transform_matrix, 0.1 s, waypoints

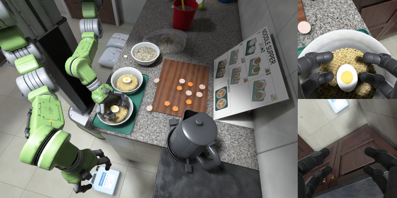R 534 -424 914, 16 -5 -99, 28 96 0, 59, tips 18 -38 147, 18 37 147, -18 37 147, -18 -37 147. L 448 -168 854, 64 -10 -76, -15 -99 0, 44, tips 18 31 132, 18 -29 131, -18 -30 131, -18 30 130. Base. Camera 714 -385 1488, -23 46 -86, 89 45 1
right matrix: -0.947 0.276 0.164 0.534 0.272 0.961 -0.047 -0.424 -0.171 0.000 -0.985 0.914; gripper: 0.059; thumb: 0.018 -0.038 0.147; index: 0.018 0.037 0.147; middle: -0.018 0.037 0.147; ring: -0.018 -0.037 0.147
left matrix: 0.755 -0.148 0.639 0.448 -0.111 -0.989 -0.098 -0.168 0.647 0.003 -0.763 0.854; gripper: 0.044; thumb: 0.018 0.031 0.132; index: 0.018 -0.029 0.131; middle: -0.018 -0.030 0.131; ring: -0.018 0.030 0.130
base: 0.000 0.000 0.000

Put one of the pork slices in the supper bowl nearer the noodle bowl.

right matrix: -0.948 0.274 0.163 0.534 0.270 0.962 -0.049 -0.424 -0.170 -0.002 -0.985 0.914; gripper: 0.060; index: 0.018 0.038 0.147; middle: -0.018 0.038 0.147; ring: -0.018 -0.038 0.147
left matrix: 0.754 -0.162 0.637 0.448 -0.125 -0.987 -0.103 -0.169 0.645 -0.002 -0.764 0.869; gripper: 0.047; thumb: 0.018 0.032 0.131; index: 0.018 -0.031 0.131; middle: -0.018 -0.032 0.131; ring: -0.018 0.032 0.130
